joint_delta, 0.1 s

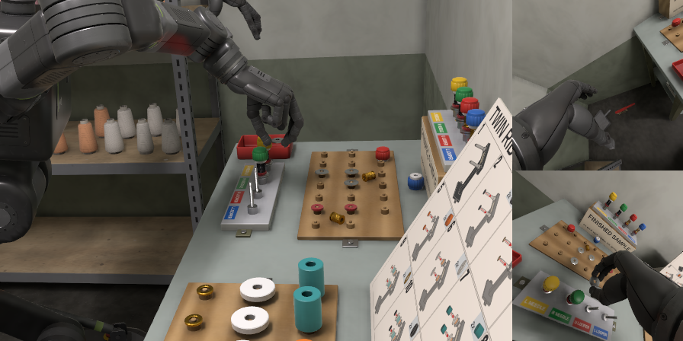R joints 138 50 -125 125 -114 71 -87, 498 -223 107, 5 -1 -100, 96 -26 5, 18, tips 15 31 124, 24 66 125, 6 64 125, -10 42 57, -22 41 52. L joints 96 61 -55 123 73 -98 55, 468 252 197, 0 0 -100, -100 0 0, 96, tips 15 12 123, 21 -106 124, 4 -106 125, -13 -107 122, -28 -104 102. Torso joints 178. Base. Camera 363 -1309 508, 8 92 -39, 99 -12 -7

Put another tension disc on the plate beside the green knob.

R511600520569494545457485t502512497i499492498m500496499r499501499l500500499 L499500499499498501499500 B500500500
